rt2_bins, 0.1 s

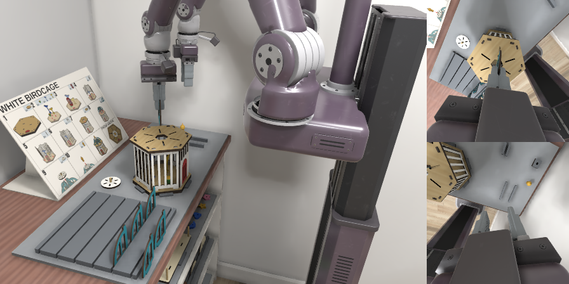R 396 -217 270, 1 0 -100, 50 -87 1, 39. L 413 -27 251, -1 2 -100, -88 -47 0, 4. Base. Camera 29 847 625, 22 -86 -46, -96 -27 4

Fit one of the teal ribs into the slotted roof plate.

0 128 128 128 128 128 128 149 128 126 124 128 128 129 255 128 128 128
